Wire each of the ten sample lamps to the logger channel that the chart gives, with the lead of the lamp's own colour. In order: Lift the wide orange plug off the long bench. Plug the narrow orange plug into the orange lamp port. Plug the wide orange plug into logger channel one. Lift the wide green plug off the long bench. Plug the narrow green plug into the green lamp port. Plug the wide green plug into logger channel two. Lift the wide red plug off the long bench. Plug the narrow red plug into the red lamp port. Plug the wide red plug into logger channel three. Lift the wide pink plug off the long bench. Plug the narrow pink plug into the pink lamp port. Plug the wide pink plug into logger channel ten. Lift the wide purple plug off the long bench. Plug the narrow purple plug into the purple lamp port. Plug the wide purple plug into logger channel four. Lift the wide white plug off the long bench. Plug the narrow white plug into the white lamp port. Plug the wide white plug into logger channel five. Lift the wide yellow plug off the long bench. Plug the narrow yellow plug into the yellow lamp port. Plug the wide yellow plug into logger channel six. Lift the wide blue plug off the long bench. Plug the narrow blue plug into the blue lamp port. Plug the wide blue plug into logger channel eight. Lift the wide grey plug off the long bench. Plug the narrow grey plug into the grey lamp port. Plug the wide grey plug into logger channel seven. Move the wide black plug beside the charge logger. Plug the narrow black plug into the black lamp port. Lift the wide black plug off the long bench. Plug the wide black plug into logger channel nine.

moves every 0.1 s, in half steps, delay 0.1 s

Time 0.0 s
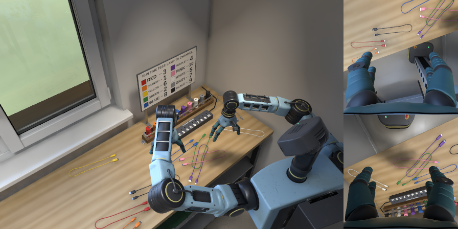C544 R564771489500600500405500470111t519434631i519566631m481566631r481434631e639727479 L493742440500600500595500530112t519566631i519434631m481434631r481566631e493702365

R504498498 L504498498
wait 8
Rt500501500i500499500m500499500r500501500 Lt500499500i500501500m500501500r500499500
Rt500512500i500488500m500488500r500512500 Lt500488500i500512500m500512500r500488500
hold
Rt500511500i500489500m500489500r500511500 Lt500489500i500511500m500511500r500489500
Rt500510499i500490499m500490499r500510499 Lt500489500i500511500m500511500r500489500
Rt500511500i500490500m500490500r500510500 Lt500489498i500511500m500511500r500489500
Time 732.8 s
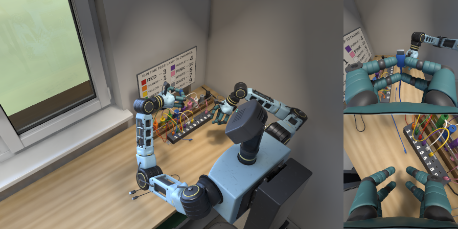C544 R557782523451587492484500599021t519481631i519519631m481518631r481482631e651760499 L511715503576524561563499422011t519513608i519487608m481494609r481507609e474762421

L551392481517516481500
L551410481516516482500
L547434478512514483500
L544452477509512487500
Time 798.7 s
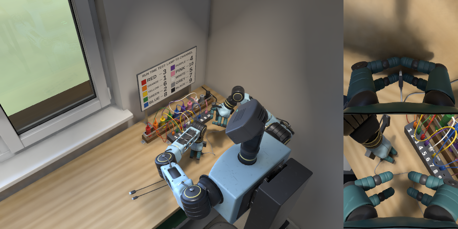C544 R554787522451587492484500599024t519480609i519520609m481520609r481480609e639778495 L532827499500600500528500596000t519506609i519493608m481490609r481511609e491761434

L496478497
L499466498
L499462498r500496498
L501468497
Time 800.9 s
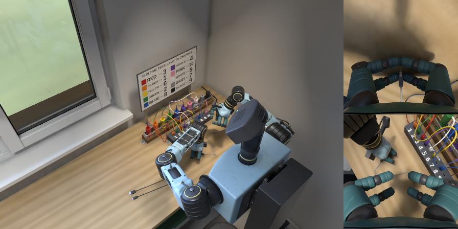C544 R554787522451587492484500599024t519480609i519520609m481520609r481480609e639778495 L532827499500600500528500596000t519506609i519493608m481490609r481511609e492761434

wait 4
L498498496
L496492497
L496484497
L496474497
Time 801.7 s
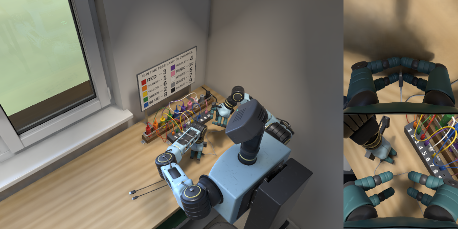C544 R554787522451587492484500599024t519480609i519520609m481520609r481480609e639778495 L532827499500600500528500596000t519506609i519493608m481490610r481511609e492761434

L496468497
L497466499
L497472499
L497478499
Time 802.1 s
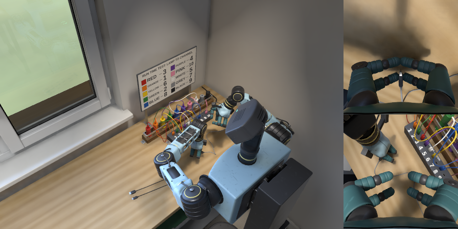C544 R554787522451587492484500599024t519480609i519520609m481520609r481480609e639778495 L532823499500600500528500596000t519506609i519493608m481490610r481511609e490760434

hold
hold
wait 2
Rt500499503i500502503m500502502r500499502
Rt500489513i500511513m500512512r500489512
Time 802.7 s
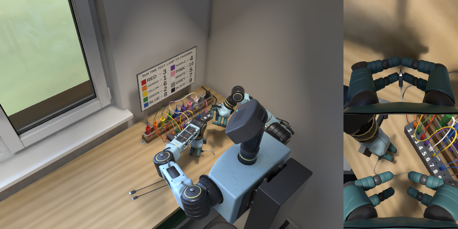C544 R554787522451587492484500599024t519480609i519520609m481520609r481480609e639778495 L531821499500600500528500596000t519506609i519493608m481490610r481511609e490759434

Rt500474521i500528522m500528521r500472521
Rt500464520i500539520m500539520r500461520
Rt500465510i500536512m500535512r500465512
Ri500521503m500521504r500479504
